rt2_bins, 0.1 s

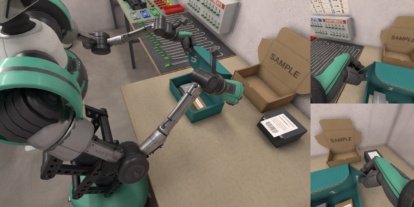R 604 -145 177, 33 47 -82, 82 -57 0, 0, tips 14 39 124, 21 54 126, 4 53 124, -12 51 122, -28 50 109. L 602 129 178, 33 -46 -82, -82 -58 -1, 0, tips 13 -39 123, 21 -53 126, 4 -53 125, -12 -54 121, -28 -49 110. Base. Camera 189 -517 693, 20 62 -76, 94 -34 -4

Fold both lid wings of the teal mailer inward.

0 127 134 128 128 128 119 255 128 128 128 128 128 128 128 128 128 127 129 129 128 128 128 127 121 128 129 128 138 255 128 128 128 127 127 128 128 128 128 128 128 128 128 128 128 128 128 128
